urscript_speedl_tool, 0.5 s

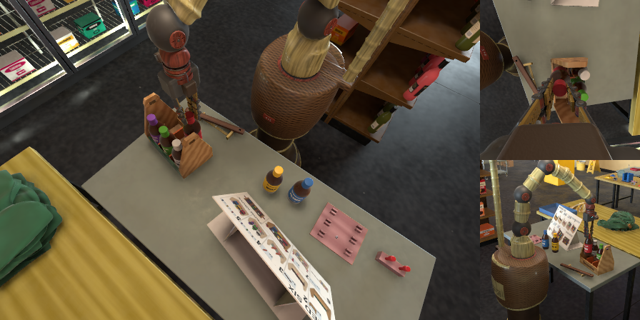R -127 560 430, 0 100 0, -71 0 -70, 28. Base. Camera 812, 6 89 44, 100 -6 0

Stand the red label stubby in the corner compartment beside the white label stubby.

speedl(in_tool([0.015, 0.007, 0.043, 0.01, 0.01, 0.02]), a=5)
rq_move(255)
set_base([0.000, 0.000, 0.000])
